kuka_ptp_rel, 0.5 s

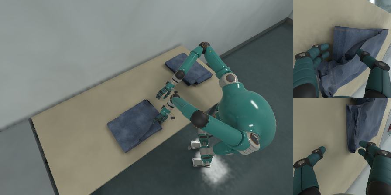R joints 112 91 -92 124 73 -32 30, 553 -191 66, 52 44 -73, 57 46 68, 85, tips 0 -52 145, 12 50 146, -12 50 146. L joints 145 23 -120 87 -87 71 129, 577 18 42, 44 36 -82, 64 52 57, 70, tips 0 46 145, 12 -41 147, -12 -41 146. Torso joints 366. Base. Camera 659 579 1195, 1 -56 -83, -100 -6 3

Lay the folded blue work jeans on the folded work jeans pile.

R: GRIP(85.1)
L: PTP_REL {A1 -3.36, A2 5.04, A3 3.33, A4 -2.11, A5 4.72, A6 -2.89, A7 -7.82}
L: GRIP(59.5)
L: SET_thumb({thumb_x 0.0, thumb_y -6.9, thumb_z 0.0})
L: SET_index({index_x 0.0, index_y 4.1, index_z 0.0})
L: SET_middle({middle_x 0.0, middle_y 4.1, middle_z 0.0})
